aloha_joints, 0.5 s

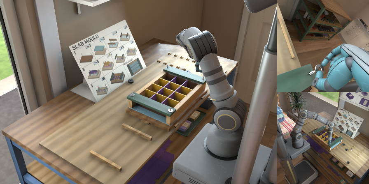R joints -10 27 -56 101 -15 70 112, 306 -313 138, 4 -7 -100, -86 -51 0, 8, tips 14 24 90, 15 53 92, 5 38 54. Torso joints 542. Base. Camera -187 883 879, 49 -67 -56, -81 -59 -1
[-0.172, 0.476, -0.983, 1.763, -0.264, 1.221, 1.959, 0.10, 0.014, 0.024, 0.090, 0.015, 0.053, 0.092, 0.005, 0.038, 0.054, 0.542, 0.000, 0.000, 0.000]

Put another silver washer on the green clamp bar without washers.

[-0.182, 0.499, -0.983, 1.813, -0.264, 1.145, 2.014, 0.00, 0.015, 0.027, 0.089, 0.015, 0.048, 0.090, 0.005, 0.038, 0.054, 0.542, 0.000, 0.000, 0.000]
